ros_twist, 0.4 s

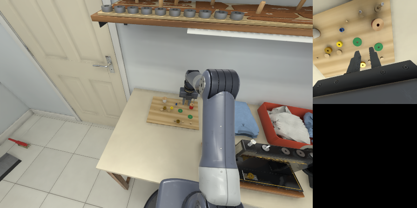R 643 87 108, 1 -1 -100, 3 -100 1, 24. Base. Camera 19 169 766, 65 13 -75, 20 -98 0

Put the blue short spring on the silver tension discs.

twist: {linear: {x: 0.128, y: 0.128, z: -0.078}, angular: {x: -0.01, y: 0.03, z: 0.00}}
gripper: {position: 0.024}
cmd_vel: {linear: {x: 0.000, y: 0.000}, angular: {z: 0.000}}
